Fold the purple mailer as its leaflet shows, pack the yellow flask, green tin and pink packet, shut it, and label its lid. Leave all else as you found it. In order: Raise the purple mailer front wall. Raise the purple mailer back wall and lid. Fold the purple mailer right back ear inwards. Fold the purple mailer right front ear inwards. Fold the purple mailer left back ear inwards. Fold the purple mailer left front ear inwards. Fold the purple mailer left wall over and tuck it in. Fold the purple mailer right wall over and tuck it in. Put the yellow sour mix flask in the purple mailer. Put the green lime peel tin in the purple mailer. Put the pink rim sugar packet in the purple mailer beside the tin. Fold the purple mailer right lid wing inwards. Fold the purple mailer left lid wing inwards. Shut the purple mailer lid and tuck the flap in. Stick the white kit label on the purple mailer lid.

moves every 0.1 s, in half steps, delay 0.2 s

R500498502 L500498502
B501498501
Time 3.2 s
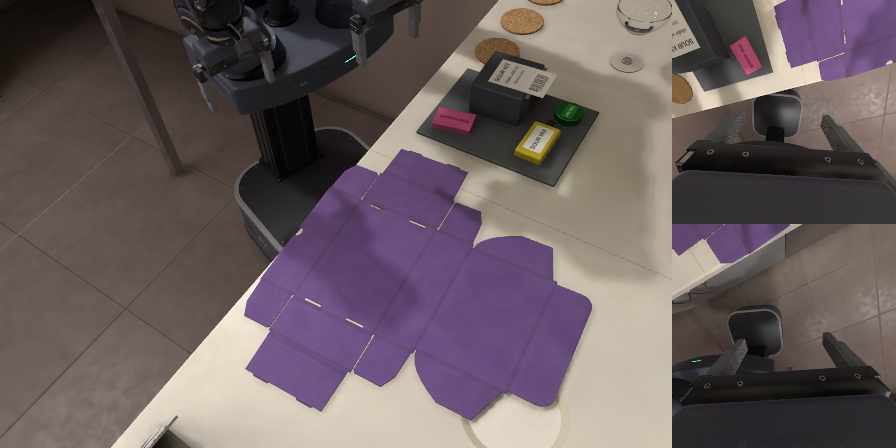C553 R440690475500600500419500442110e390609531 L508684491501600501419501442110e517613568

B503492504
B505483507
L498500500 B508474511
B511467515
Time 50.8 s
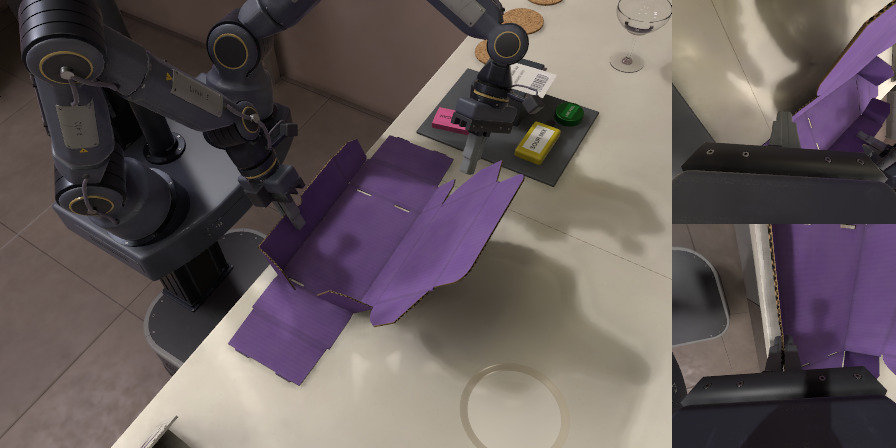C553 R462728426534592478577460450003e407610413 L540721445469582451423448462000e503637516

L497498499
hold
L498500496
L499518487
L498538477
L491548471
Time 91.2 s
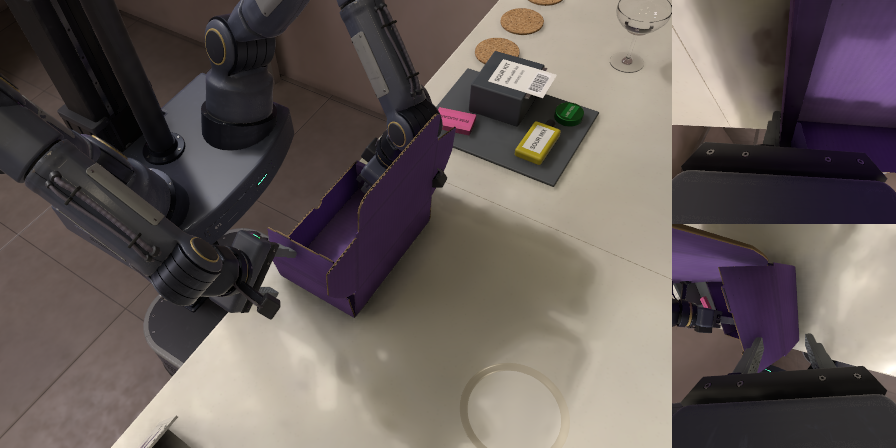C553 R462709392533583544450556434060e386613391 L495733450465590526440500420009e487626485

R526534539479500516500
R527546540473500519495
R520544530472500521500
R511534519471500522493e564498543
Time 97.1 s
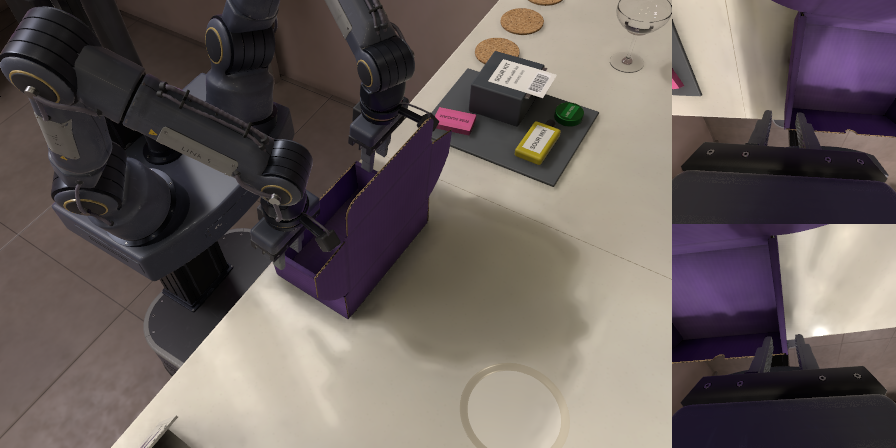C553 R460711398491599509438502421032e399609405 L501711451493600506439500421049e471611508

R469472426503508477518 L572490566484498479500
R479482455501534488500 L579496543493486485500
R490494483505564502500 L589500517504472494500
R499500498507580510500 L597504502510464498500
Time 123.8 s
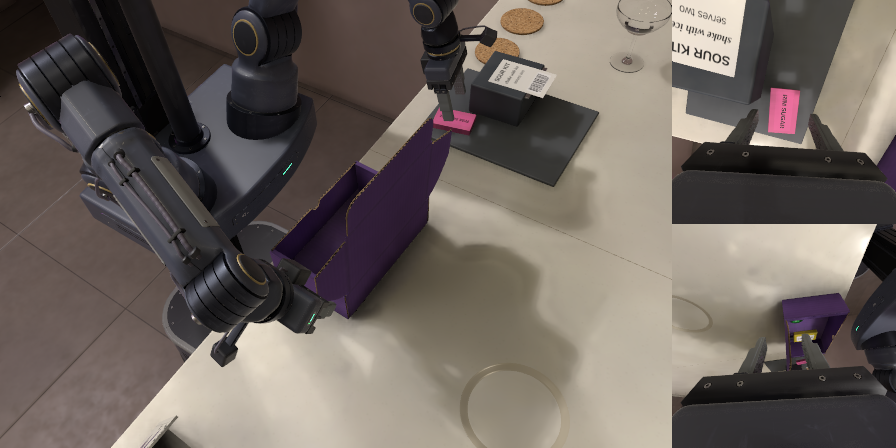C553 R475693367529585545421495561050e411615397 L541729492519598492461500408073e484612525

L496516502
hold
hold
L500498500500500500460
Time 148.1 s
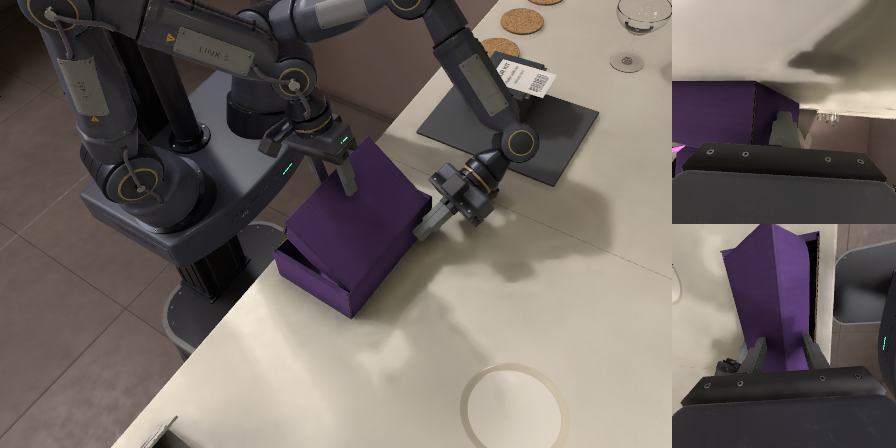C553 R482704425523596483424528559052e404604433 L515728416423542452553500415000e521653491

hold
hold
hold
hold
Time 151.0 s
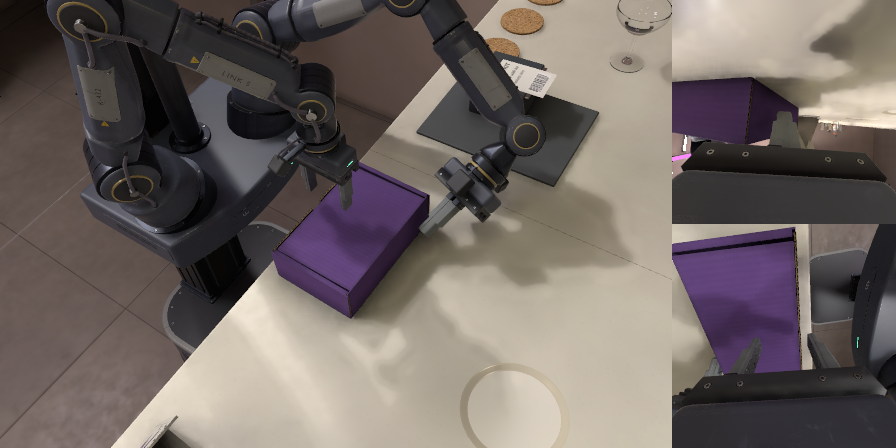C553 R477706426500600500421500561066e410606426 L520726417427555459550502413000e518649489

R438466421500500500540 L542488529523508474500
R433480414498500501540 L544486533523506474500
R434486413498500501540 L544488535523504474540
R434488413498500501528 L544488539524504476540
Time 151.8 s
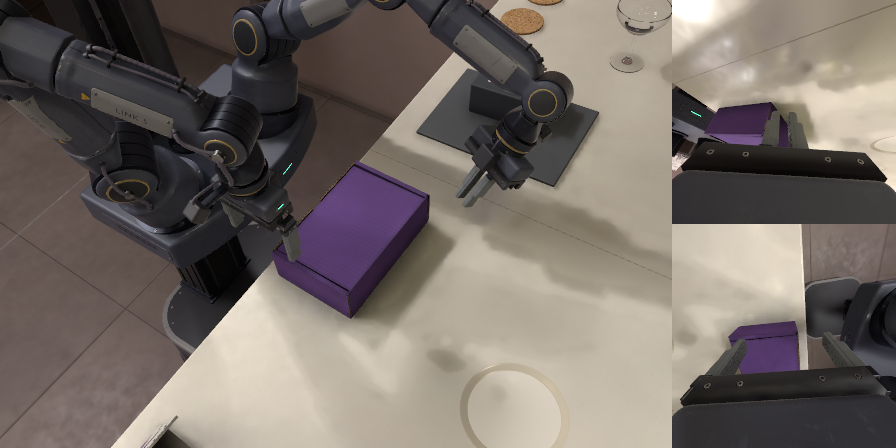C553 R449695389500600500421500561110e381607412 L540720433453588492546516413033e510641484

R439490420 L545492550528504479500
R460492450 L544492553528502480500
R483496481 L545490554528502480500
L544492557529502482500
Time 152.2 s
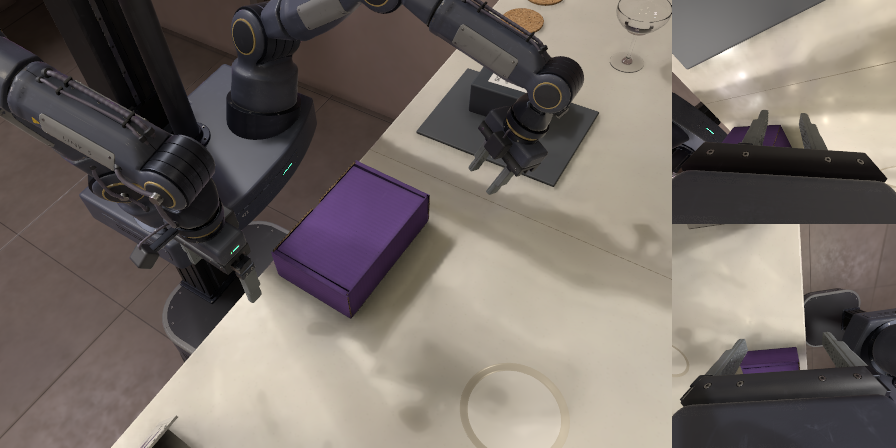C553 R439694376500600500421500561110e374608411 L549719442465593508547525415045e508641481

L545492556532502483500
R501498502500500500500 L544492557533502485500
L544490559533504485500
L542492558534504487500
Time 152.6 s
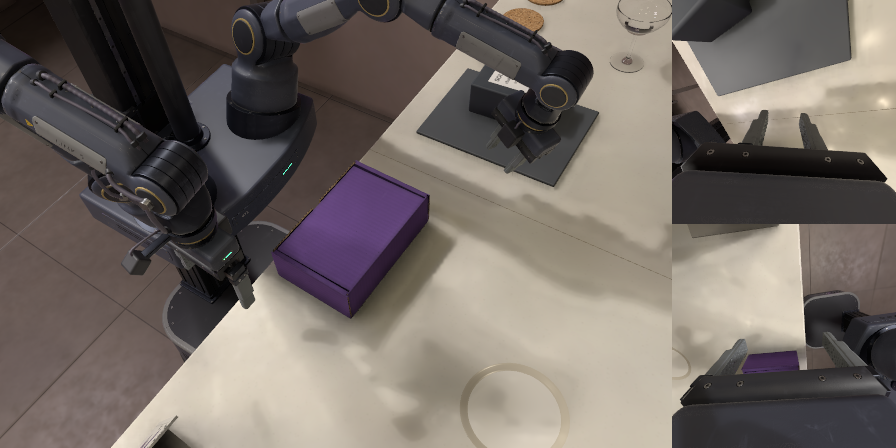C553 R439694375500600500421500561110e374608411 L558717453476593530550538422045e508644478

L542492558534504487500
R499500503 L539494557534504489500
L539492557534504489500
L537490558537504490500
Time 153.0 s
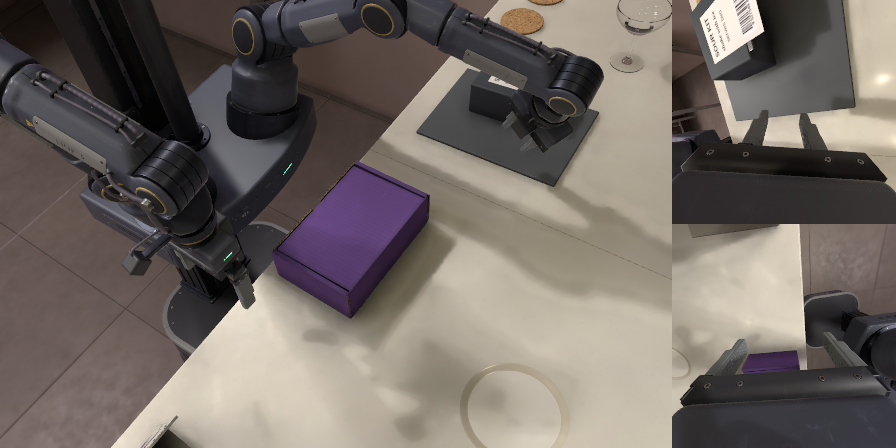C553 R439694375500600500421500561110e374608411 L568715466486583554552553433045e509649474

L536490556537506490500
L535490552536506492500
L532490551536506492500
L532490551538508492500
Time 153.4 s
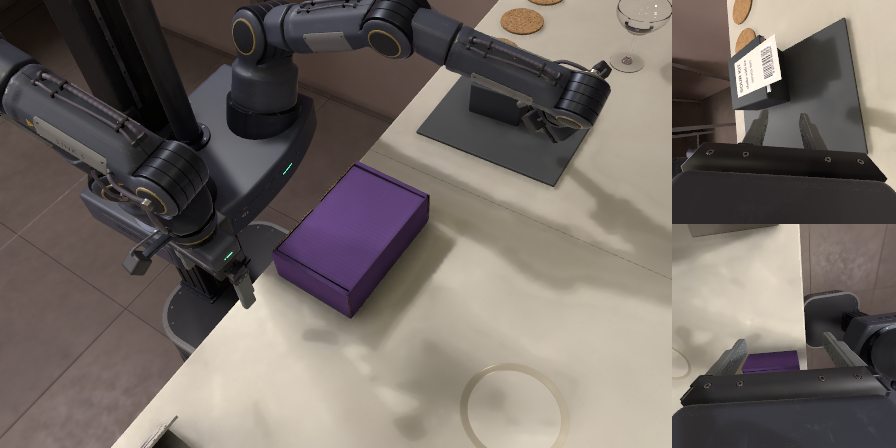C553 R439694375500600500421500561110e374608411 L576713477493567574553565446045e512658471

L531488550538510492500
L530486546537510494500
L524488539535508495500
L515492524523506496500
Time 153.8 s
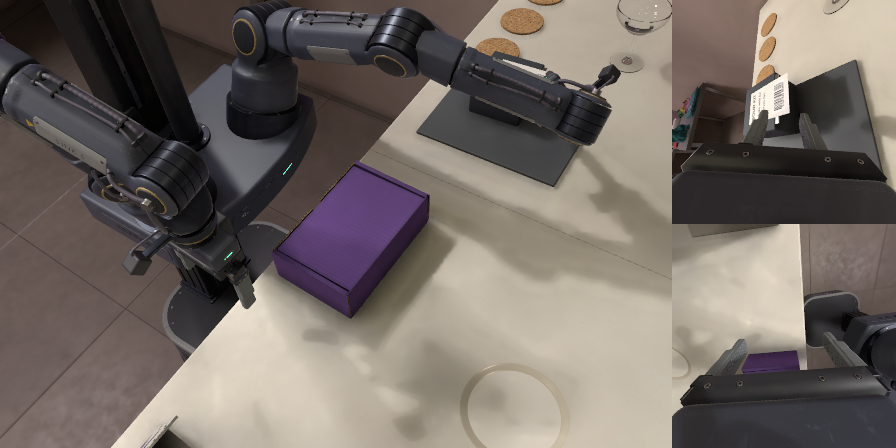C553 R439694375500600500421500561110e374608411 L582711486501545589554575462045e513666468

hold
hold
hold
L501506522
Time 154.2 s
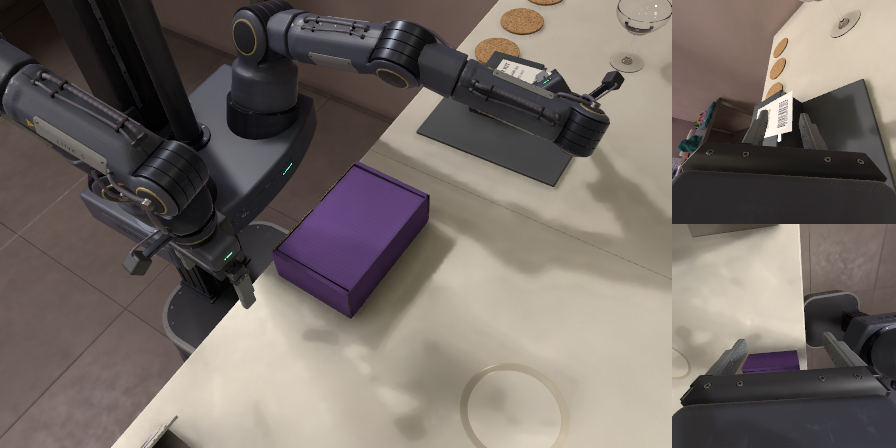C553 R439694375500600500421500561110e374608411 L584710488503539592554577466045e513669468

L502514539
L500516544
L500512533
L499504518
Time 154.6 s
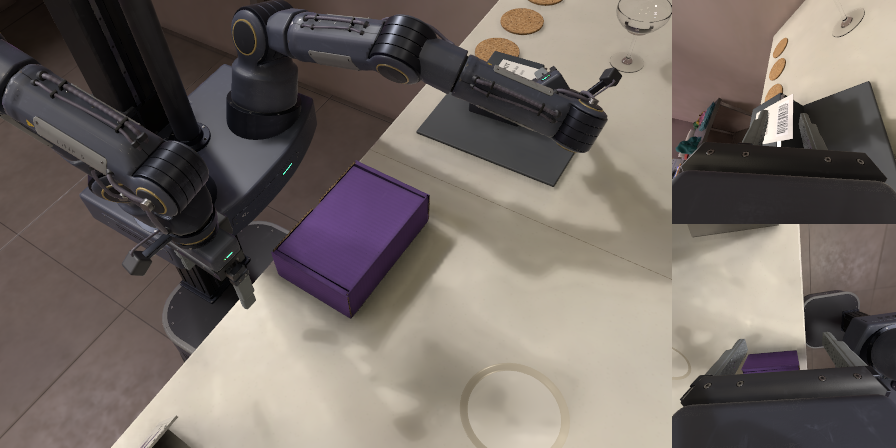C553 R439694375500600500421500561110e374608411 L584713494503539592554577466045e513666469

hold
hold
L498500501500500500460
L498500501500500500460
L497500503500500500460
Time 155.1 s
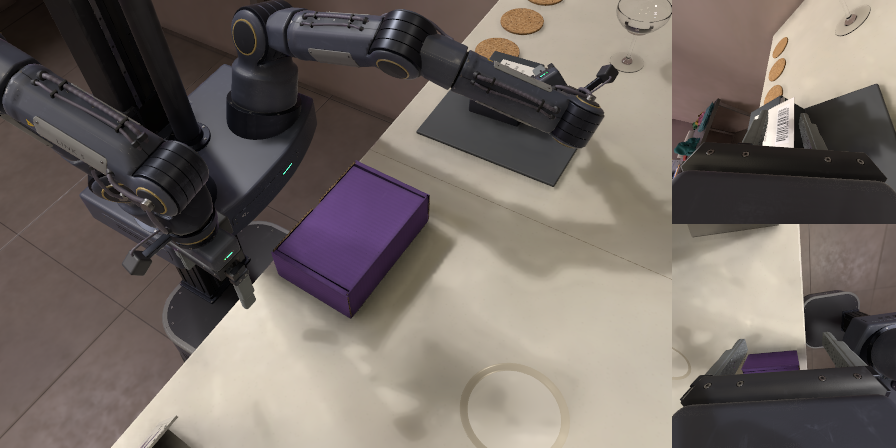C553 R439694375500600500421500561110e374608411 L584714496504539592554577466045e513665469

L497498503500500500465
L495498504
hold
hold
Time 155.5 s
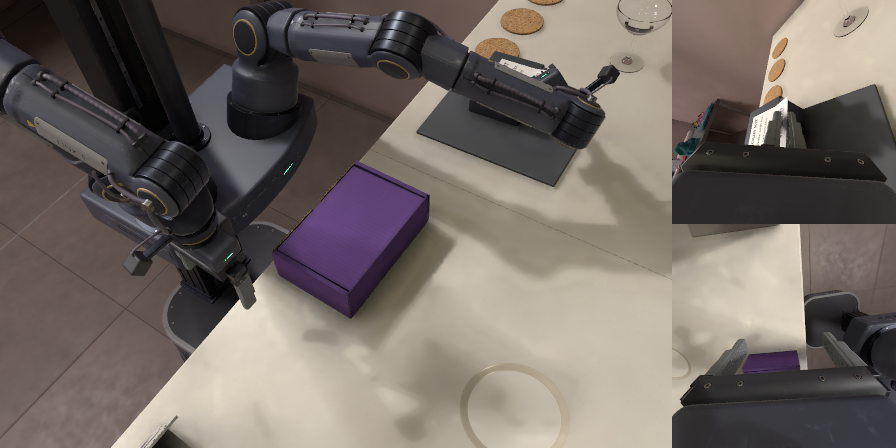C553 R439694375500600500421500561110e374608411 L585713495504538592554577466006e513665469

hold
hold
L498510505497498499500
hold
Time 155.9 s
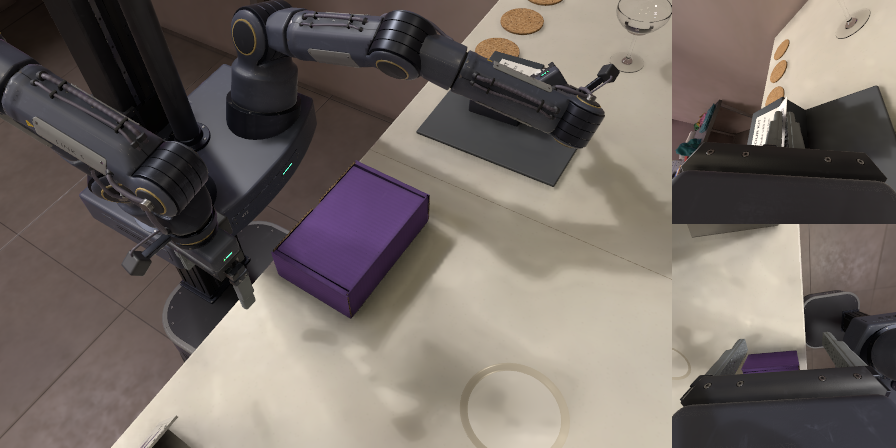C553 R439694375500600500421500561110e374608411 L585712496504537593554577466005e513665469

hold
L493494508
L487476510
L484464514
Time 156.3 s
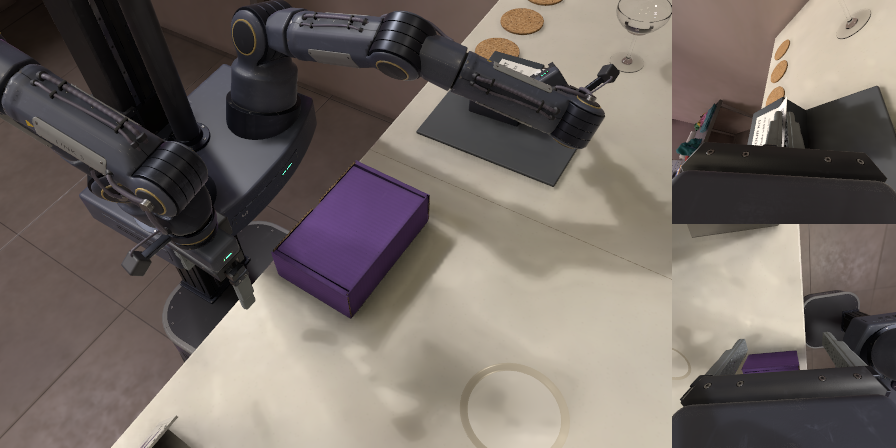C553 R439694375500600500421500561110e375608411 L584710496504537593554577467001e513665469

L482456515
L478448514
L475444513
L474442516
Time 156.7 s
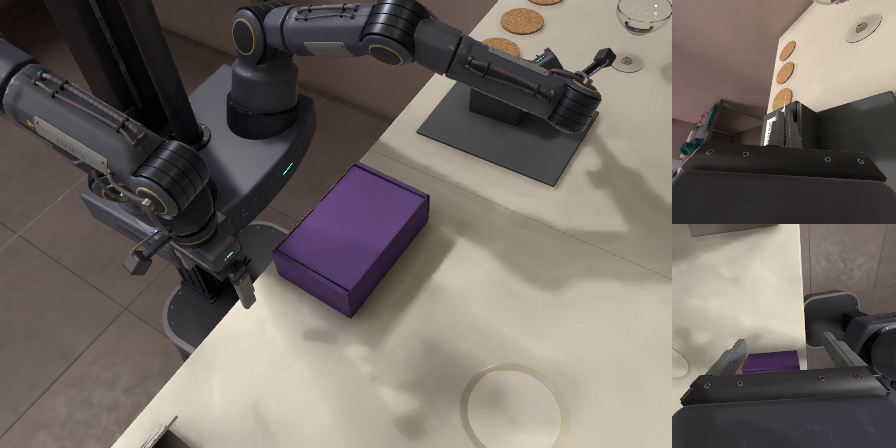C553 R439694375500600500421500561110e374608411 L580702499503539592555577466000e509655469

L473436519
L473432517
L474432516
L483456510
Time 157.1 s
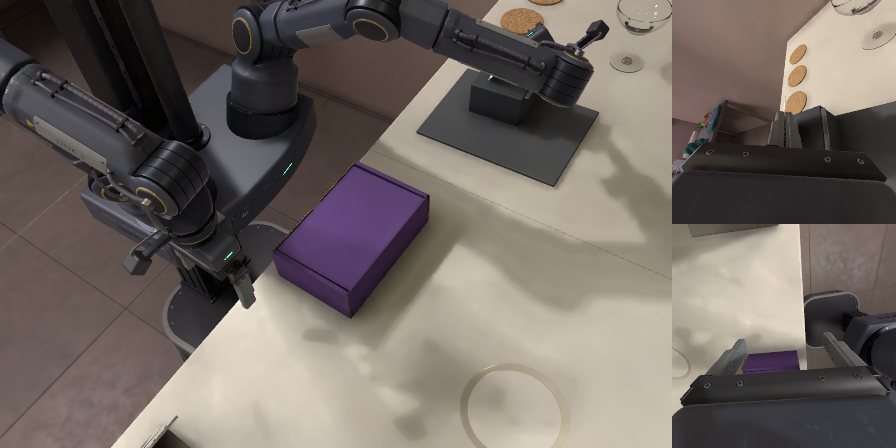C553 R439694375500600500421500561110e374608411 L576690501503539592555576466000e503643471

L492484506
hold
hold
hold
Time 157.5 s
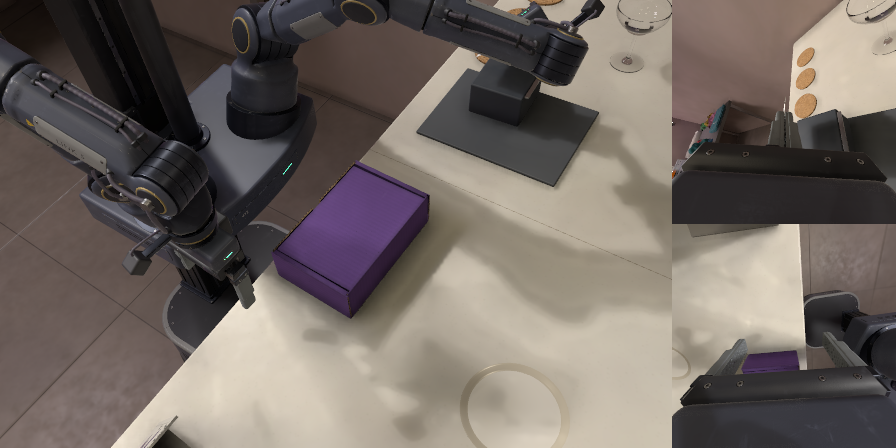C553 R439694375500600500421500561110e375608411 L574685503503539592555577466000e500639473

hold
L519496498499516498500
L536494492497532499500
L543492487495540498500
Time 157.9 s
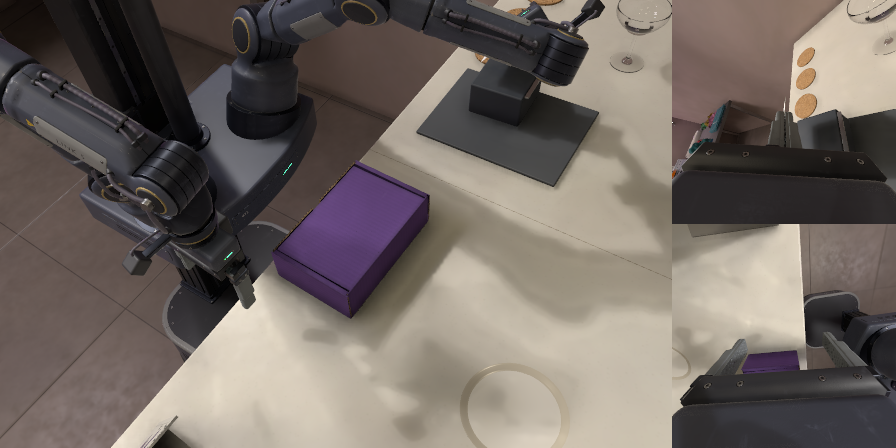C553 R439694375500600500421500561110e374608411 L576685502510539592552576462000e500639473

L543494483495540498500
L540494477496540500500
L539494474497540499500
L536494468497540499500
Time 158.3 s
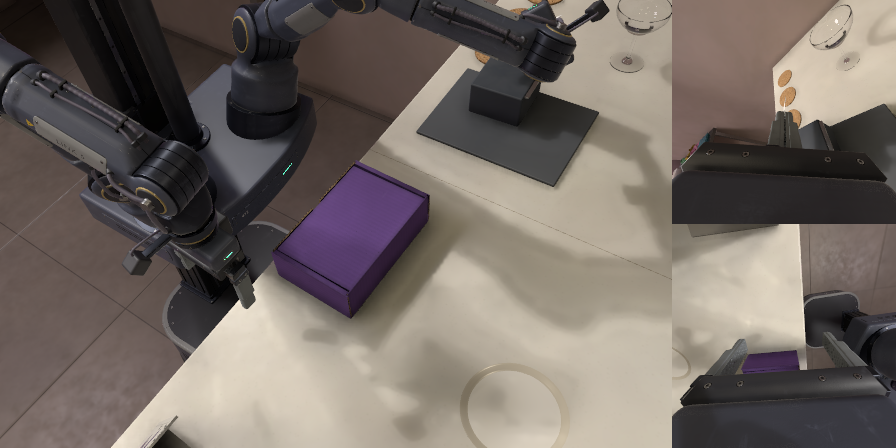C553 R439694375500600500421500561110e374608411 L584684499531541585542575449000e496633474

L531496466496538500500
L528496461496540502500
L524496456496540502500
L520496452496540502500
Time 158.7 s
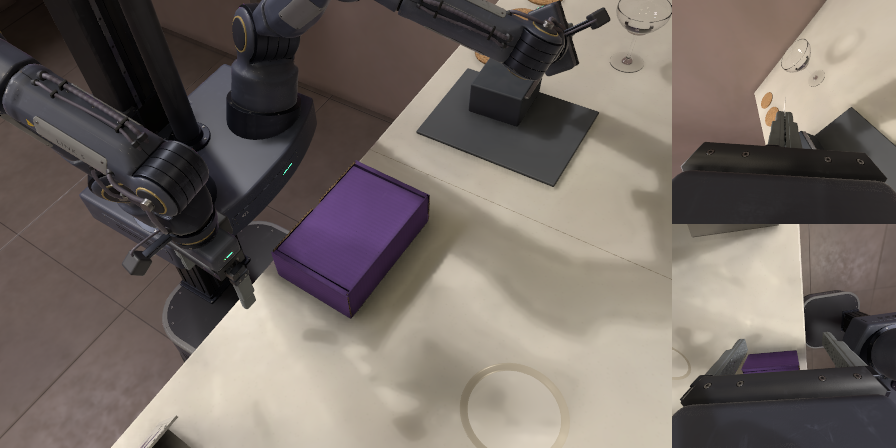C553 R439694375500600500421500561110e375608411 L592683491556543570523574436000e492629476

L516498449496540502500
L512498449496538502500
L507500444496538502500
L502500442496540502500
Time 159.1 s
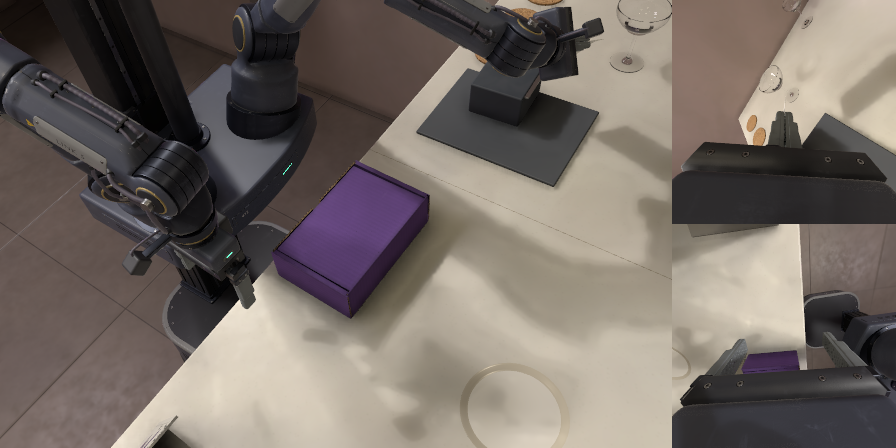C553 R439694375500600500421500561110e375608411 L595683480573546551503573431000e488624479

L497502440496540502500
L492500440497538503500
L489502437497538503500
L484500437497538503500
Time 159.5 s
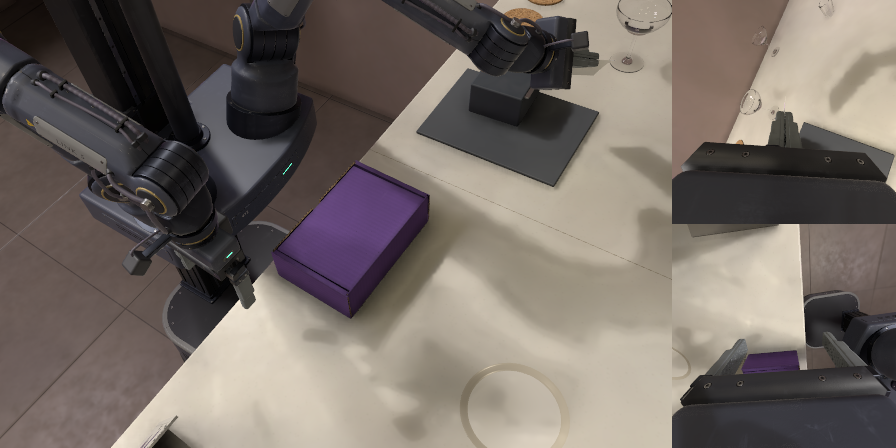C553 R439694375500600500421500561110e375608411 L595683468582548531484571432000e484620482

L477502436497540503500
L472502434497540503500
L468504433497540503500
L462502436497538503500
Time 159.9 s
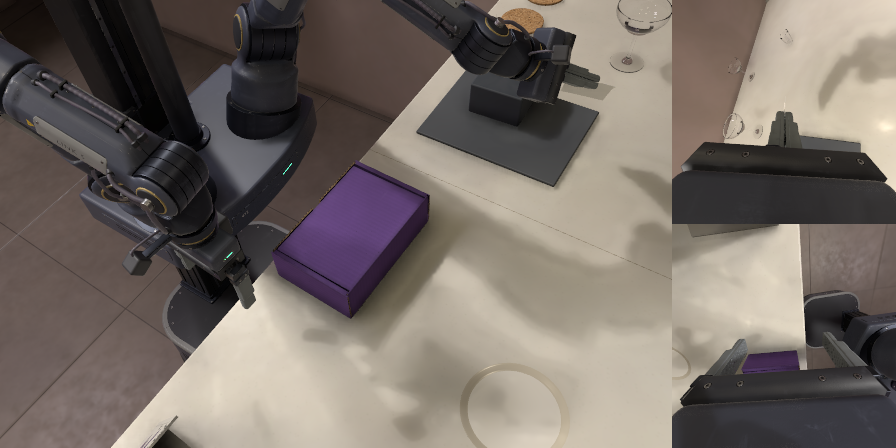C553 R439694375500600500421500561110e375608411 L591684454586550506464570438000e481617486

L458502436497538503500
L452502438495538504500
L447504436495540504500
L442502441495538504500
